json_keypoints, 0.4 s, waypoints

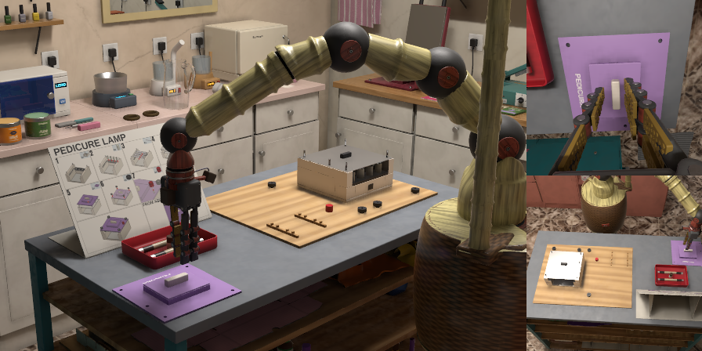R 538 546 96, 0 -1 -100, -99 14 0, 31. Base. Camera -692 1731 844, 61 -73 -31, -77 -64 0
{"arm": {"points": [538.4, 547.2, 215.9, 563.3, 543.0, 95.9, 513.2, 549.9, 95.9]}, "base": [0.0, 0.0, 0.000]}

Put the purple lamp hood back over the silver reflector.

{"arm": {"points": [537.3, 556.3, 204.6, 562.5, 553.4, 84.6, 512.4, 560.3, 84.6]}, "base": [0.0, 0.1, 0.000]}
